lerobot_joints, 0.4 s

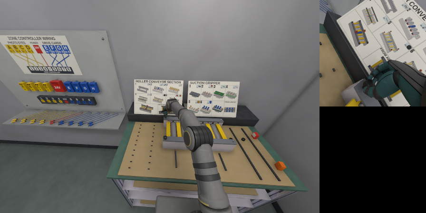R joints -8 52 9 55 -9 36 1, 680 157 135, 0 -1 -100, 96 27 0, 17, tips 13 25 104, 19 53 105, 4 54 105. Torso joints 578. Base. Camera 27 165 714, 80 5 -60, 6 -100 0
{"j1.pos": -8.1, "j2.pos": 52.4, "j3.pos": 9.1, "j4.pos": 55.1, "j5.pos": -9.0, "j6.pos": 35.8, "j7.pos": 1.3, "grip.pos": 21, "thumb_x.pos": 12.6, "thumb_y.pos": 24.7, "thumb_z.pos": 104.1, "index_x.pos": 18.5, "index_y.pos": 53.4, "index_z.pos": 104.9, "middle_x.pos": 3.5, "middle_y.pos": 54.3, "middle_z.pos": 105.2, "t1.pos": 577.8, "forward.pos": 0.0, "left.pos": 0.0, "turn_left.pos": 0.0}

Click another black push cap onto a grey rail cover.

{"j1.pos": -8.5, "j2.pos": 53.1, "j3.pos": 8.6, "j4.pos": 55.9, "j5.pos": -9.5, "j6.pos": 34.7, "j7.pos": 1.6, "grip.pos": 2, "thumb_x.pos": 14.0, "thumb_y.pos": 42.6, "thumb_z.pos": 98.1, "index_x.pos": 17.5, "index_y.pos": 42.8, "index_z.pos": 101.1, "middle_x.pos": 3.9, "middle_y.pos": 47.5, "middle_z.pos": 102.8, "t1.pos": 577.8, "forward.pos": 0.0, "left.pos": 0.0, "turn_left.pos": 0.0}
